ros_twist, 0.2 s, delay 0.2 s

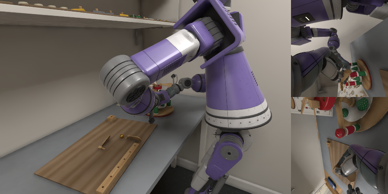R 347 -14 177, 41 90 17, 42 -2 -91, 1, tips 15 35 124, 16 57 125, 6 45 63, -10 43 56. L 273 47 179, 65 -63 -43, 60 77 -22, 14, tips 15 -32 124, 23 -62 125, 6 -61 126, -10 -40 66. Base. Camera -139 780 501, 53 -78 -33, -84 -55 -4

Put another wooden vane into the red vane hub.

right_twist: {linear: {x: 0.026, y: -0.052, z: 0.092}, angular: {x: -0.36, y: -0.39, z: 0.43}}
right_gripper: {position: 0.000}
right_thumb: {thumb_x: 0.000, thumb_y: 0.000, thumb_z: 0.000}
right_index: {index_x: 0.000, index_y: 0.000, index_z: 0.000}
right_middle: {middle_x: 0.000, middle_y: 0.000, middle_z: 0.000}
right_ring: {ring_x: 0.000, ring_y: 0.000, ring_z: 0.000}
left_twist: {linear: {x: 0.065, y: 0.095, z: 0.012}, angular: {x: -0.29, y: 0.37, z: 0.44}}
left_gripper: {position: 0.016}
left_thumb: {thumb_x: 0.000, thumb_y: 0.000, thumb_z: 0.000}
left_index: {index_x: 0.000, index_y: 0.000, index_z: 0.000}
left_middle: {middle_x: 0.000, middle_y: 0.000, middle_z: 0.000}
left_ring: {ring_x: 0.000, ring_y: 0.000, ring_z: 0.000}
cmd_vel: {linear: {x: 0.000, y: 0.000}, angular: {z: 0.00}}
